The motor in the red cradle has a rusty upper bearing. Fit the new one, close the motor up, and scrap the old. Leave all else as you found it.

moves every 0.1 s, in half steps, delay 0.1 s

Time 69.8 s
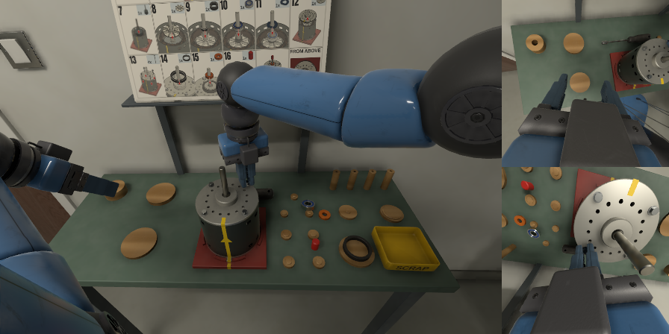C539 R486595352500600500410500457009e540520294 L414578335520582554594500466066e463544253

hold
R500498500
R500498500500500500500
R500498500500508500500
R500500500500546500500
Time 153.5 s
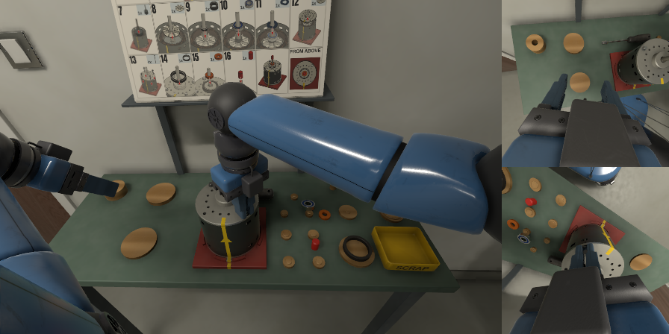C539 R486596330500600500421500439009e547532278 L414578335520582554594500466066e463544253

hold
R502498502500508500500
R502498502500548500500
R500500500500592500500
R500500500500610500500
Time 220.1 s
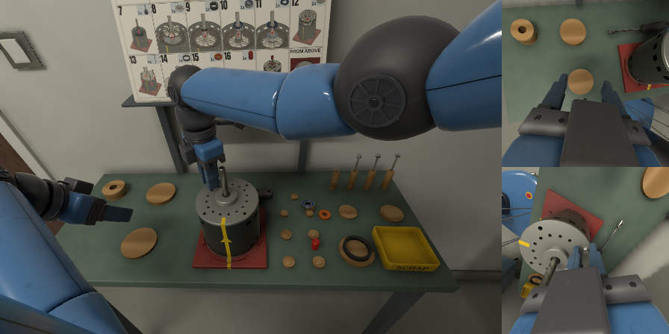C539 R465596352500600500449500586018e524519300 L414598335520582554594500466066e463563253

R500500500500614498500
R498500498500612500500
R500498498500614502500
R500498500500614500500
R502500500500612500500
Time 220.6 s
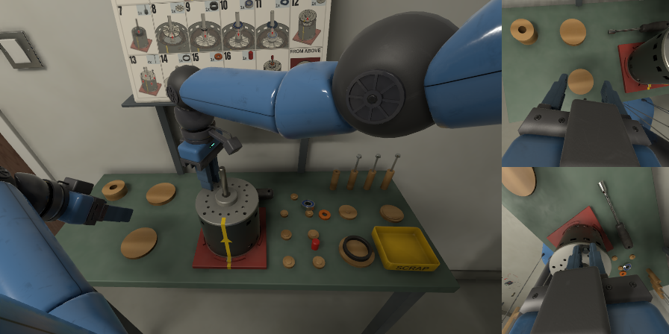C539 R465596352500600500553500585018e524519300 L414598335520582554594500466066e463563253

R500500500500612500500
R500500500500614500500
R500498500500614500500
R502500500500612500500
R500498500502612500500
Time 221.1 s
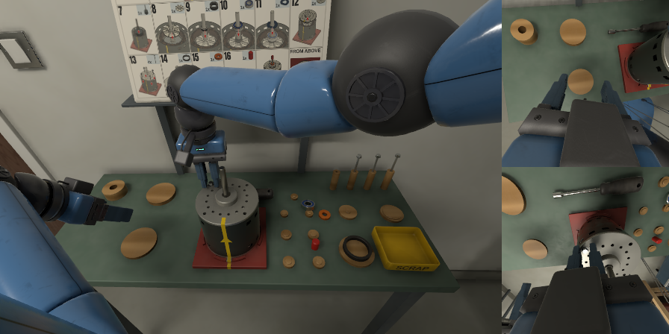C539 R465596352500600500600500492018e523518301 L414598335520582554594500466066e463563253

R500498500502614500500
R500500500500614502500
R500500500500612502500
R500500500500604500482
R500500500500566500500
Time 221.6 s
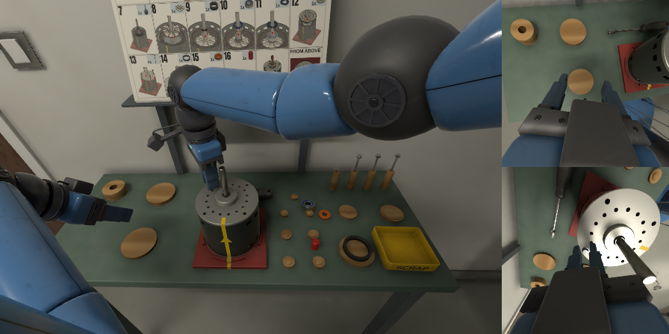C539 R465596352500600500540500408018e524519300 L414598335520582554594500466066e463563253

hold
R500500498500504500500
R500500498500500500500
hold
hold
R500500500500452500500
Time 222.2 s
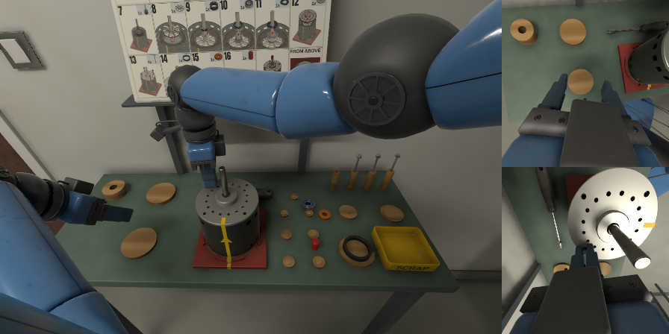C539 R465596352500600500511500401009e523519300 L414598335520582554594500466066e463563253

R500498500500402500500
R500498498500388500500
R500500498500388500500
R500500498500386500500
R502498498500386500500
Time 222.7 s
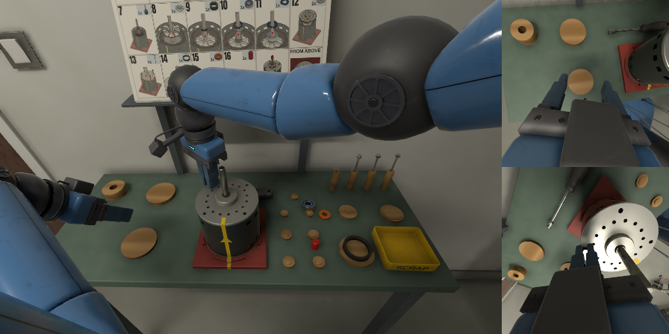C539 R465596352500600500579500439009e524519300 L414598335520582554594500466066e463563253

R502498498500388498500
R502498498500388498500
R502500498500386500500
R502500498500386500500
R502500498500386498500
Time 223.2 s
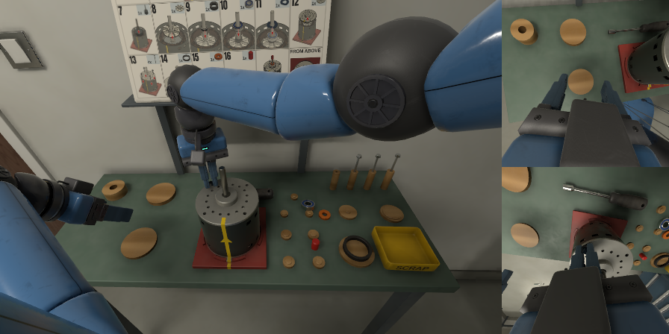C539 R465596352500600500591500542009e524519300 L414598335520582554594500466066e463563253

R502500498500386498500
R502500498500386498500
R502498498500386500500
R502498498500388500500
R502498500500388498500
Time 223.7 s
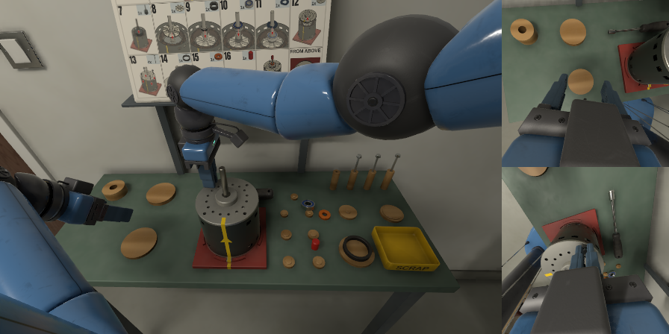C539 R465596352500600500504500600009e524519300 L414598335520582554594500466066e463563253

R502500500500386498500
R502500500500386500500
R502500500500386500500
R502498500500388500500
R502498500500388500500
